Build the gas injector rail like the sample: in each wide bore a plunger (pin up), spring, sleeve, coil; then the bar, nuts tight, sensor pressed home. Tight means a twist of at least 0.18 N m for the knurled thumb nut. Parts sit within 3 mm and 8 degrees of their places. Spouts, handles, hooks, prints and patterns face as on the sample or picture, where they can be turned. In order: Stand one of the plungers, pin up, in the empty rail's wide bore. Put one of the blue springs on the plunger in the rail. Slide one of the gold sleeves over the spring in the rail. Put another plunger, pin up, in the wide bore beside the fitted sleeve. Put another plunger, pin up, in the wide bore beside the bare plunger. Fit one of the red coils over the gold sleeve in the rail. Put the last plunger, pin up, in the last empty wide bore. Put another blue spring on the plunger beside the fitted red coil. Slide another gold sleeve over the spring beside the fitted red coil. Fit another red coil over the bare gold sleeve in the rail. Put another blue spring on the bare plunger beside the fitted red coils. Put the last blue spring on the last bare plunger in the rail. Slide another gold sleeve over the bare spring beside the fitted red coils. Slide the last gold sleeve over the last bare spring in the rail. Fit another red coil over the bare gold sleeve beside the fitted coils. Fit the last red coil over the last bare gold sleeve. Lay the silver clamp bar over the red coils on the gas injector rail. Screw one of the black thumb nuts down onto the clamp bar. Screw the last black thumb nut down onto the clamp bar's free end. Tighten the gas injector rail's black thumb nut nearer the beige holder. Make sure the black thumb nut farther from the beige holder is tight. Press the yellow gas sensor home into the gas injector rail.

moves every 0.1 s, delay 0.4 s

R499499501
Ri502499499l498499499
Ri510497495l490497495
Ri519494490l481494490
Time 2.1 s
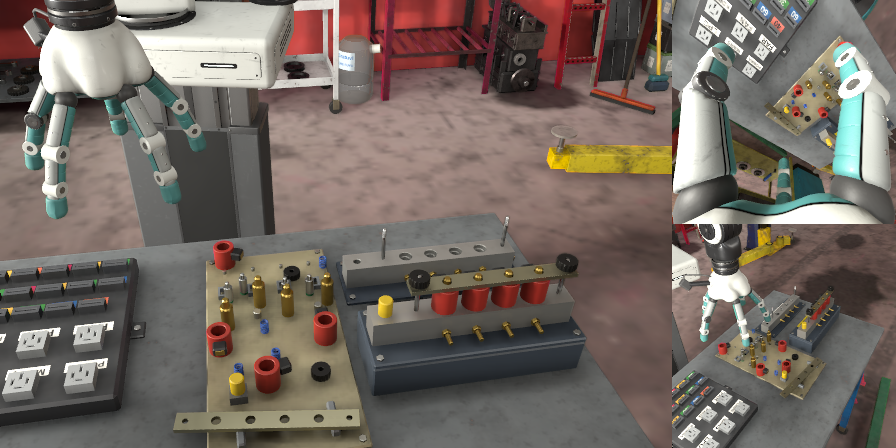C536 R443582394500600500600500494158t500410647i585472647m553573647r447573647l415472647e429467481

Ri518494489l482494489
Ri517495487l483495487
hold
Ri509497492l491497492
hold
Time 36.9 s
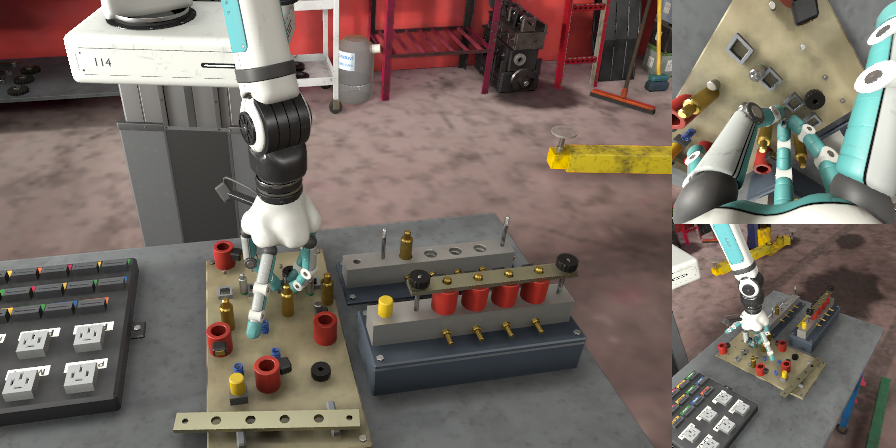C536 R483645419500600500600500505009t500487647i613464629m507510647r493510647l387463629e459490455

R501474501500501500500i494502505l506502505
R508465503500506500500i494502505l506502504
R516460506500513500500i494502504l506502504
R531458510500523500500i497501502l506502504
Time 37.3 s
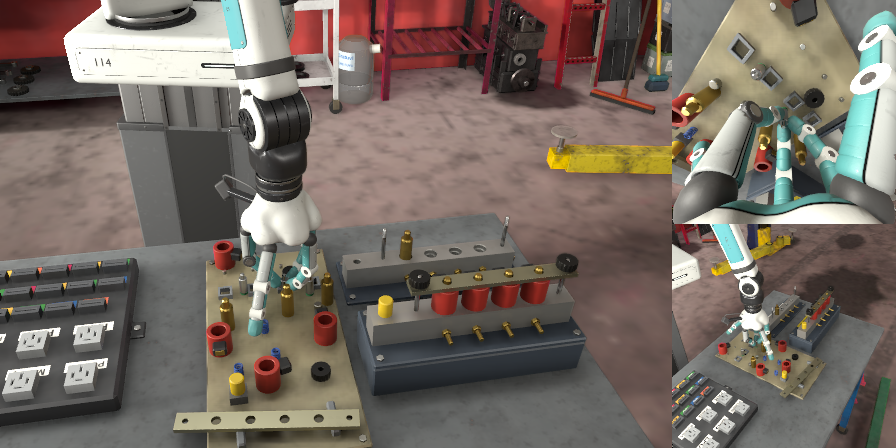C536 R483644419500600500600500505007t500488646i607465634m507509646r493509646l393465634e459489455

R543460513501532500500l507502504
R550469514501537500500i497501501
R552478514500539500500
R554487515500540500500i497501502l504501502
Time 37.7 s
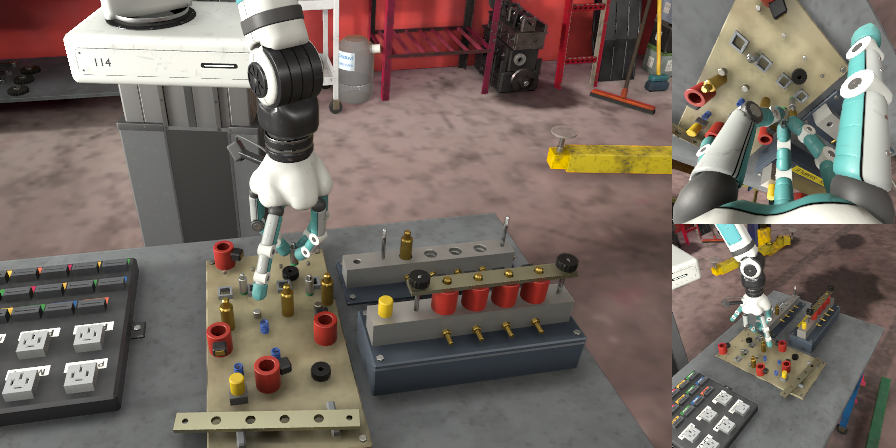C536 R488628420500600500600500491007t500488646i599468640m507509646r493509646l401468640e455481464

R554495515500540499500i495502503
R552504515501539499500
R549511514500537499500i498501501l502501501
R537521511500529499500i498500500
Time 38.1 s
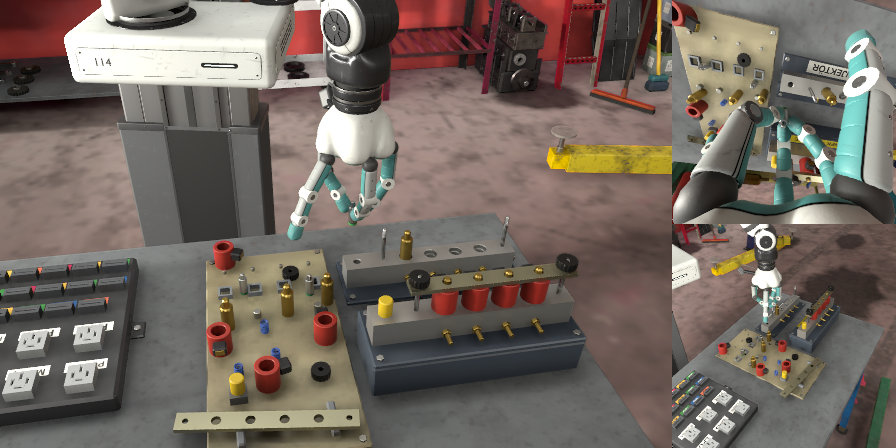C536 R510616426499600500580500440007t500488646i596469642m507509646r493509646l407470643e459478473

R524529507500519499500
R511532504500510499500i498501501
R503529502
R500519500
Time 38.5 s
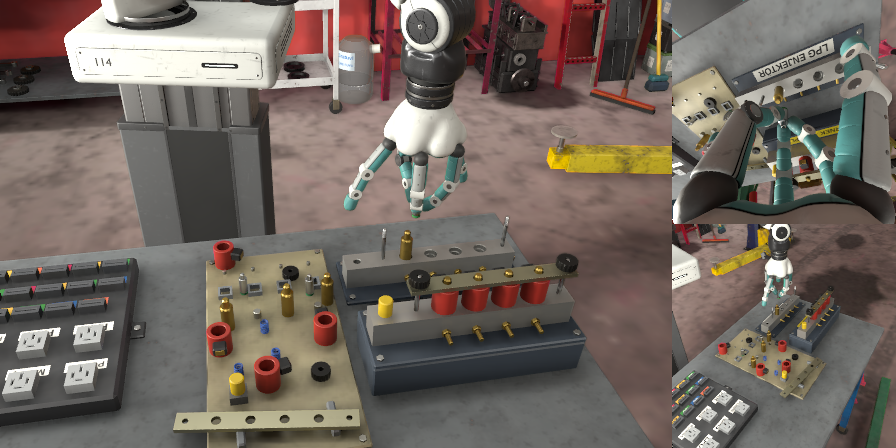C536 R532619433499600500537500407007t500488646i592470644m507509646r493509646l410471645e471484474

R499510500
hold
hold
R499499501
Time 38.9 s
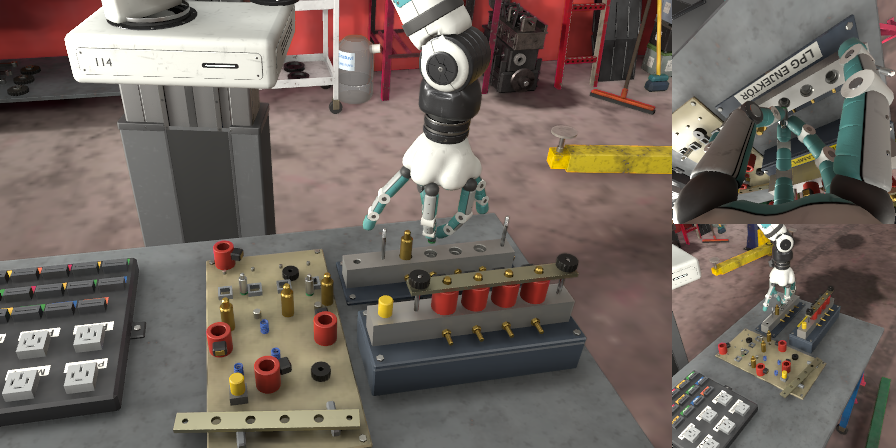C536 R537631434499600500525500403007t500488646i590471645m507509646r493509646l411471645e479493471

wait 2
R499501501
R499503501
R499505501
R499505501
